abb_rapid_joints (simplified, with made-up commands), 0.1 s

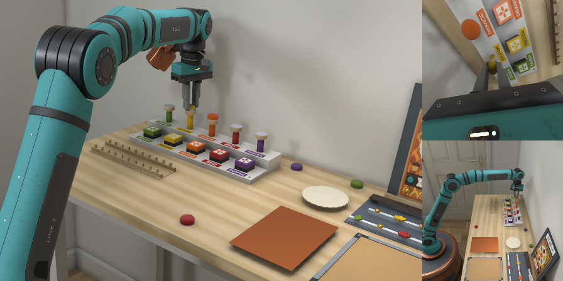R joints -14 26 69 0 84 -58, 896 206 915, 0 0 -100, -95 31 0, 19. Base. Camera -275 -630 1380, 78 51 -37, 56 -83 5
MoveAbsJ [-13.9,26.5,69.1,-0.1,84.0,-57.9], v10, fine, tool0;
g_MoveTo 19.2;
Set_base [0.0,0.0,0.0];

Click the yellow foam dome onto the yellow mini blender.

MoveAbsJ [-13.9,26.5,69.2,-0.1,84.0,-57.9], v10, fine, tool0;
g_MoveTo 13.8;
